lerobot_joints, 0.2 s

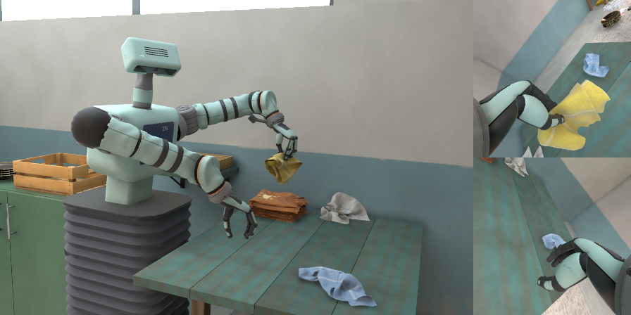R joints 87 79 -94 115 78 -39 45, 499 -219 933, 0 0 -100, 83 55 0, 31, tips 13 18 105, 18 61 105, 3 61 106. L joints 99 66 -73 114 97 -87 91, 516 130 1092, 0 -1 -100, -99 16 0, 1, tips 13 -26 105, 18 -39 104, 4 -39 105. Torso joints 250. Base. Camera 931 -1255 1324, -39 91 -16, 92 40 3
{"right_j1.pos": 86.7, "right_j2.pos": 78.7, "right_j3.pos": -93.6, "right_j4.pos": 115.0, "right_j5.pos": 78.4, "right_j6.pos": -38.7, "right_j7.pos": 45.0, "right_grip.pos": 38, "right_thumb_x.pos": 12.6, "right_thumb_y.pos": 17.6, "right_thumb_z.pos": 104.5, "right_index_x.pos": 18.0, "right_index_y.pos": 61.0, "right_index_z.pos": 105.3, "right_middle_x.pos": 3.1, "right_middle_y.pos": 61.0, "right_middle_z.pos": 105.8, "left_j1.pos": 98.8, "left_j2.pos": 65.5, "left_j3.pos": -72.8, "left_j4.pos": 113.9, "left_j5.pos": 97.2, "left_j6.pos": -86.9, "left_j7.pos": 91.4, "left_grip.pos": 1, "left_thumb_x.pos": 12.9, "left_thumb_y.pos": -26.0, "left_thumb_z.pos": 104.9, "left_index_x.pos": 17.5, "left_index_y.pos": -39.2, "left_index_z.pos": 104.5, "left_middle_x.pos": 3.8, "left_middle_y.pos": -39.4, "left_middle_z.pos": 105.4, "t1.pos": 249.6, "forward.pos": 0.0, "left.pos": 0.0, "turn_left.pos": 0.0}

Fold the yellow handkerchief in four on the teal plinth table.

{"right_j1.pos": 86.7, "right_j2.pos": 78.7, "right_j3.pos": -93.6, "right_j4.pos": 115.0, "right_j5.pos": 78.4, "right_j6.pos": -38.6, "right_j7.pos": 45.0, "right_grip.pos": 38, "right_thumb_x.pos": 12.5, "right_thumb_y.pos": 17.3, "right_thumb_z.pos": 104.5, "right_index_x.pos": 17.9, "right_index_y.pos": 60.5, "right_index_z.pos": 105.4, "right_middle_x.pos": 3.1, "right_middle_y.pos": 60.5, "right_middle_z.pos": 105.7, "left_j1.pos": 96.8, "left_j2.pos": 64.3, "left_j3.pos": -73.6, "left_j4.pos": 114.7, "left_j5.pos": 93.8, "left_j6.pos": -85.9, "left_j7.pos": 93.0, "left_grip.pos": 0, "left_thumb_x.pos": 13.8, "left_thumb_y.pos": -36.7, "left_thumb_z.pos": 102.2, "left_index_x.pos": 16.9, "left_index_y.pos": -34.0, "left_index_z.pos": 102.8, "left_middle_x.pos": 3.3, "left_middle_y.pos": -36.4, "left_middle_z.pos": 104.3, "t1.pos": 249.6, "forward.pos": 0.0, "left.pos": 0.0, "turn_left.pos": 0.0}
